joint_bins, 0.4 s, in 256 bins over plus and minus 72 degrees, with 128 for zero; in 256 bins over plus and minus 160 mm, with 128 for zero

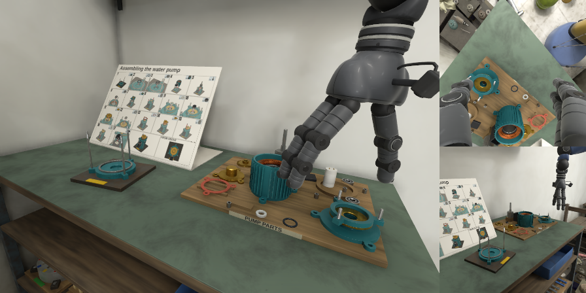R joints 39 88 -56 114 -73 -5 -1, 500 -622 166, 0 7 -100, -43 90 6, 152, tips 0 -92 177, 15 90 178, -15 90 178. Torso joints 885. Base. Camera 141 -498 303, 93 20 -30, 22 -97 4

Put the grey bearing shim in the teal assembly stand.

139 125 118 128 126 126 123 255 128 128 128 128 128 128 128 128 128 131 128 128 128
